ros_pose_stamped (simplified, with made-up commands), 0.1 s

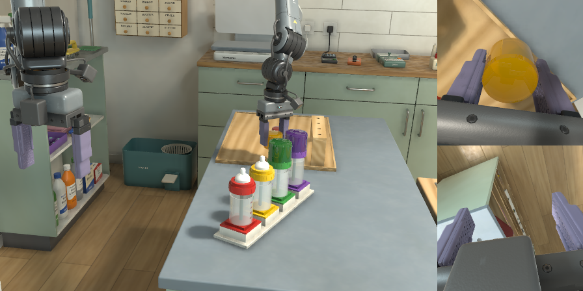R 369 -436 281, 0 0 -100, -94 -35 0, 94. L 268 375 83, 1 1 -100, -43 -90 -1, 54. Base. Camera 1056 -884 605, -58 74 -35, 78 63 2
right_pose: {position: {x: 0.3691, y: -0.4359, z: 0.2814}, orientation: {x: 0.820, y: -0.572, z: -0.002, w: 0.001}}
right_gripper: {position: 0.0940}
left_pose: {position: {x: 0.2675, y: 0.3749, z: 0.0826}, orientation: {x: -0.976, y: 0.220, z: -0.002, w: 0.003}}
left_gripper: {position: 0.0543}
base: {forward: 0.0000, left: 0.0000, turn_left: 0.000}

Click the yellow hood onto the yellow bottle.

right_pose: {position: {x: 0.3692, y: -0.4362, z: 0.2818}, orientation: {x: 0.820, y: -0.572, z: -0.002, w: 0.001}}
left_pose: {position: {x: 0.2866, y: 0.3397, z: 0.1156}, orientation: {x: -0.975, y: 0.220, z: 0.000, w: 0.002}}
left_gripper: {position: 0.0457}
base: {forward: 0.0000, left: 0.0002, turn_left: 0.000}
